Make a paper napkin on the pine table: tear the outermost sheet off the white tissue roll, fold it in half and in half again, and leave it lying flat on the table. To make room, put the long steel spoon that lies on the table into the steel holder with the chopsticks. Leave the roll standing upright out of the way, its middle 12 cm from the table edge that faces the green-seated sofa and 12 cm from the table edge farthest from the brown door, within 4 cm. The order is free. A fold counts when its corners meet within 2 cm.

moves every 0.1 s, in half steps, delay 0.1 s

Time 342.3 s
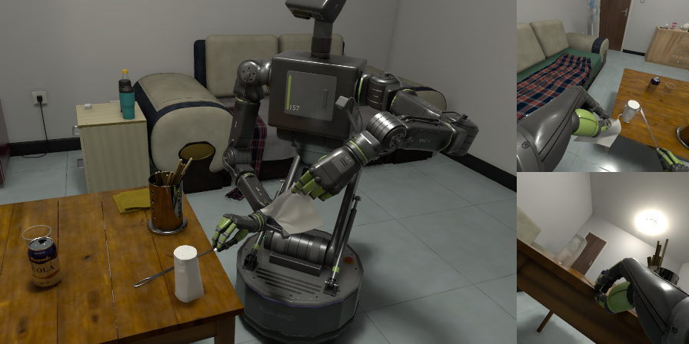C524 R475684519436550442463413467003t515537624i524553625m506556625r490542556l478542551e483658620 L522607465446576535554500584000t515461625i518448626m506455563r490457556l478458551e623586511

hold
hold
hold
hold
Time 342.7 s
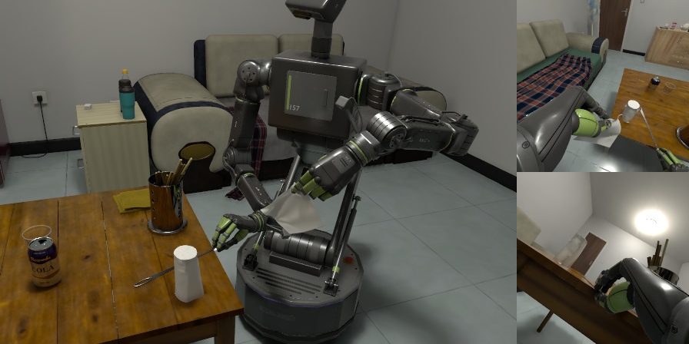C524 R475684519436550442463413467003t515537624i524553625m506556625r490542556l478542551e483658620 L522607465446576535554500584000t516461625i518448626m506455563r490457556l478458551e623586511

hold
hold
hold
hold
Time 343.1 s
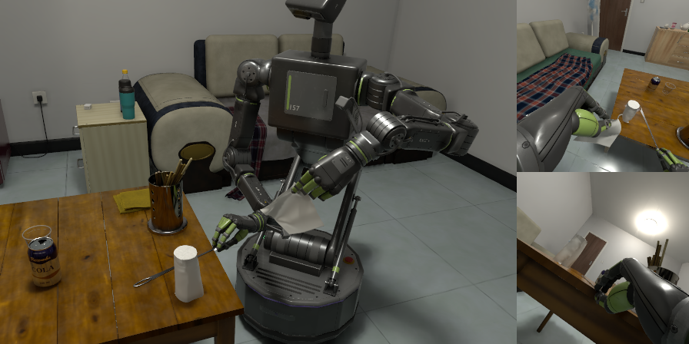C524 R475684519436550442463413467003t515537624i524553625m506556625r490542556l478542551e483658620 L522607465446576535554500584000t516461625i518448626m506455563r490457556l478458551e623586511

hold
hold
hold
hold
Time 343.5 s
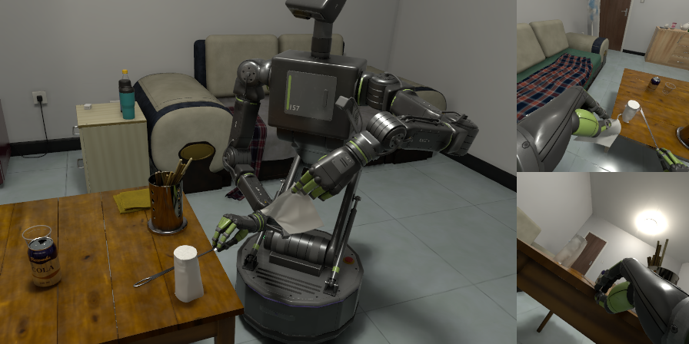C524 R475684519436550442463413467003t515537624i524553625m506556625r490542556l478542551e483658620 L522607465446576535554500584000t516461625i518448626m506455563r490457556l478458551e623586511

hold
hold
hold
hold
